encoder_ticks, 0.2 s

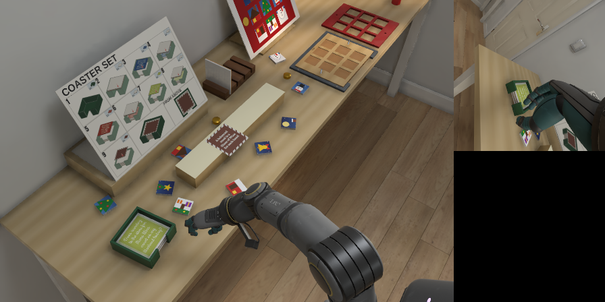R joints -44 12 -57 126 -99 -41 55, 476 22 129, 25 -4 -97, 66 73 14, 24, tips 13 21 104, 18 58 105, 3 58 105. Torso joints 508. Base. Camera 24 366 1094, 47 -44 -76, -68 -73 0
1552,2180,1398,3485,923,1586,2678,24,13,21,104,18,58,105,3,58,105,508,0,0,2048

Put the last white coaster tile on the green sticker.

1553,2182,1398,3484,924,1585,2678,25,13,21,104,18,58,105,3,58,105,508,9,-16,2048
